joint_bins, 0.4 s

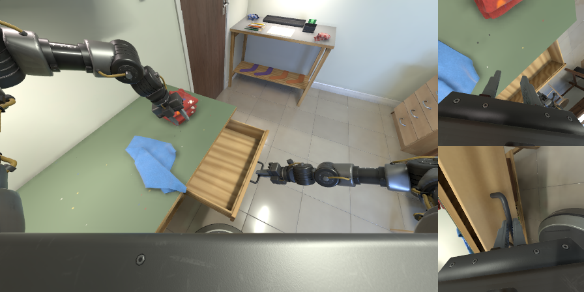R joints 56 55 -111 105 -2 -5 -36, 443 -206 693, 33 67 -67, -29 -60 -74, 10. L joints 109 30 -121 98 -45 13 -8, 585 165 929, 13 -33 -94, 16 -92 35, 42. Torso joints 697. Base. Head 0 54. Camera 123 1 1382, 58 0 -81, 0 -100 0

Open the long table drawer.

130 135 122 129 133 134 125 0 128 128 128 128 128 128 128 98 128 128 128 128 128 128
